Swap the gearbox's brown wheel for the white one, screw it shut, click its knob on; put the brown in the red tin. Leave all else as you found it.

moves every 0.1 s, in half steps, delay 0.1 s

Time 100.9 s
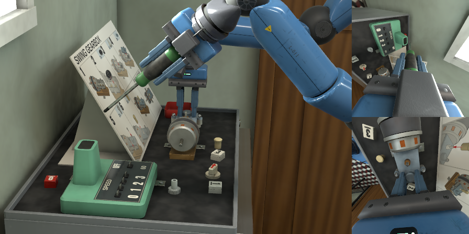C521 R514637607500600500401500510025e594578611 L494581511430567525437426523030e595594503

R502496501
R500492500
R501490498
R501490498
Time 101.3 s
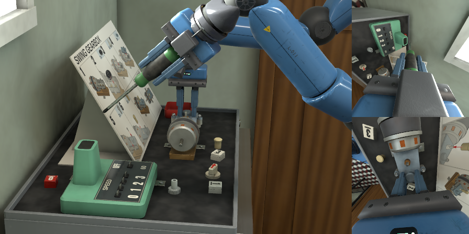C521 R514637607500600500400500510025e594578611 L494581511431567525437426523030e594594503

R503496499
R502498501
hold
hold
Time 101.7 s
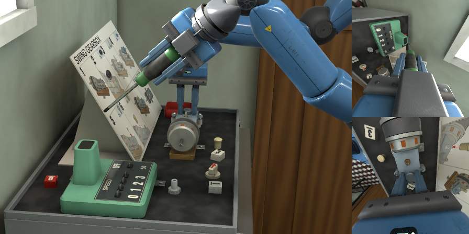C521 R515636607500600500400500510025e594578611 L494581511430567525437426523030e594594503

hold
hold
hold
R500496500
R500494500
